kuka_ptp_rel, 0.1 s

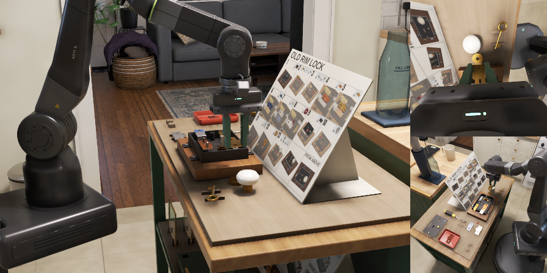R joints 42 27 85 -1 67 73, 363 -362 122, -1 -1 -100, -91 42 0, 28. Torso joints 365. Base. Camera -429 -1302 542, 57 76 -31, 80 -61 -2

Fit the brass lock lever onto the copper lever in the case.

PTP_REL {A1 -2.81, A2 -1.45, A3 2.04, A4 0.21, A5 -0.58, A6 2.72}
GRIP(21.5)
